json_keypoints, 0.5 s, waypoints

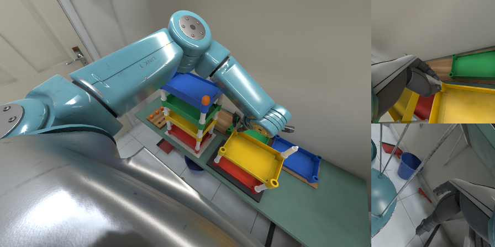R 128 -223 600, 4 -4 -100, 92 38 2, 96, tips 15 -12 123, 21 106 124, 4 106 125. L 482 58 1018, 5 2 -100, -75 -66 -4, 10, tips 15 -32 124, 21 -56 125, 4 -56 123. Base. Head 38 53. Camera 93 46 1459, 47 37 -80, 62 -79 0
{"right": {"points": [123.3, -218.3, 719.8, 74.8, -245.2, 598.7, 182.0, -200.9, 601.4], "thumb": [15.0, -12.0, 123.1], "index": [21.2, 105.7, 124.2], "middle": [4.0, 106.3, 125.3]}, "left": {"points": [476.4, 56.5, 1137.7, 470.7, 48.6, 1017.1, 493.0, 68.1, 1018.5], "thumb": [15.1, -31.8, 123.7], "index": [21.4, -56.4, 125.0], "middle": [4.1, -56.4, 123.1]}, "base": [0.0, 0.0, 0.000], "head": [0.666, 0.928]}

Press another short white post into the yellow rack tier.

{"right": {"points": [124.1, -218.5, 719.9, 75.4, -245.4, 598.8, 182.6, -201.2, 601.4], "index": [21.2, 105.6, 124.3]}, "left": {"points": [478.2, 56.6, 1153.2, 467.9, 46.0, 1032.7, 495.3, 69.9, 1033.8], "thumb": [14.8, -27.6, 124.0], "index": [21.6, -60.3, 125.3], "middle": [4.0, -60.1, 123.4]}, "base": [-0.1, 0.3, 0.000]}
